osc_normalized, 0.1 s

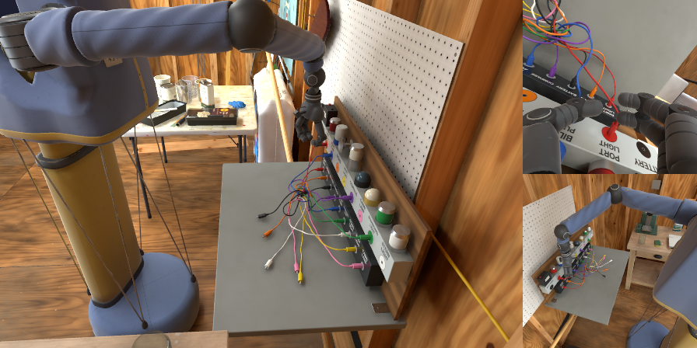R 760 245 208, 3 3 -100, -71 71 0, 20, tips 0 -22 159, 15 21 160, -15 21 160. Base. Camera 874 -969 837, -21 81 -54, 97 26 1

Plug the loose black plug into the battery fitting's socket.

[-0.059, -0.124, -0.016, 0.010, -0.003, 0.252, 0.74, 0.000, 0.000, 0.000, 0.000, 0.000, 0.000, 0.000, 0.000, 0.000, 0.000, 0.000, 0.000]
